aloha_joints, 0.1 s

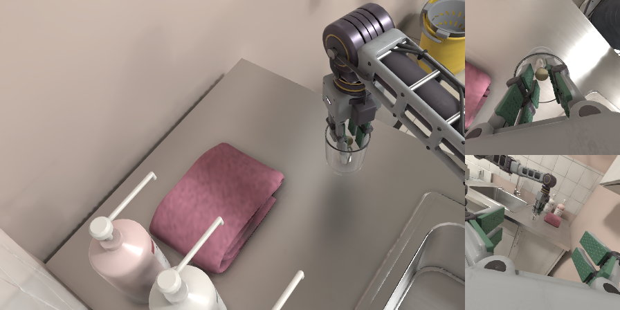R joints 38 33 -26 97 126 -79 111, 534 -58 248, -23 97 -7, 96 24 12, 112. L joints -50 78 53 119 85 -96 165, 404 499 87, -1 -1 -100, -57 -82 1, 23. Torso joints 365. Camera 204 945 770, 43 -36 -83, -78 -61 -14
[-0.878, 1.367, 0.927, 2.085, 1.486, -1.671, 2.884, 0.21, 0.662, 0.577, -0.446, 1.692, 2.206, -1.371, 1.941, 1.00, 0.365]

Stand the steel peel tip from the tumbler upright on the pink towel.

[-0.881, 1.366, 0.918, 2.087, 1.480, -1.659, 2.886, 0.21, 0.662, 0.577, -0.446, 1.692, 2.207, -1.371, 1.941, 1.00, 0.365]
